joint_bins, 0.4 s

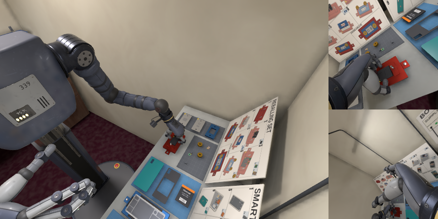R joints 20 41 -18 141 -126 43 -78, 431 -47 470, 3 100 0, 100 -3 -9, 96, tips 15 -12 123, 21 106 124, 4 106 125, -13 107 122, -28 104 102. L joints -14 19 16 106 29 -64 -5, 408 370 12, -8 -9 -99, -99 -7 8, 26, tips 17 -19 107, 16 -75 108, 6 -45 63, -10 -43 56, -22 -42 51. Torso joints 806. Camera 669 -42 739, -43 57 -70, 82 56 -5

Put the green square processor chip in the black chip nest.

128 128 128 128 128 128 128 255 128 128 128 128 128 128 128 128 128 128 128 128 128 128 128 150 127 115 120 112 126 133 45 128 124 127 129 134 128 128 129 137 128 131 136 128 129 135 128
